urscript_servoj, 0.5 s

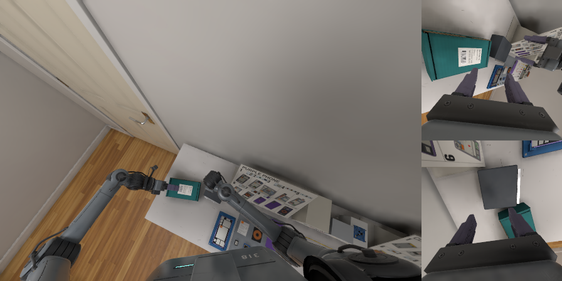R joints -8 7 -43 96 3 -85 -19, 278 -22 992, 0 0 -100, -86 50 0, 72. L joints 7 45 -37 84 -69 5 -101, 279 197 1021, -20 -72 -67, -18 -64 74, 60. Torso joints 756. Base. Head -7 69. Camera 216 -7 1863, 36 -4 -93, -12 -99 0
servoj([-0.1382, 0.1238, -0.7532, 1.6799, 0.0554, -1.4901, -0.3380]) # right
rq_move(60) # right
servoj([0.1206, 0.7873, -0.6454, 1.4702, -1.2105, 0.0922, -1.7713]) # left
rq_move(91) # left
set_torso([0.756])
set_base([0.000, 0.000, 0.0000])
set_head([-0.1217, 1.1999])

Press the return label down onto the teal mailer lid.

servoj([-0.1376, 0.1230, -0.7538, 1.6789, 0.0555, -1.4898, -0.3377]) # right
servoj([0.1882, 0.6323, -0.7738, 1.1599, -1.1252, 0.1035, -1.9520]) # left
set_base([0.000, 0.000, -0.0001])
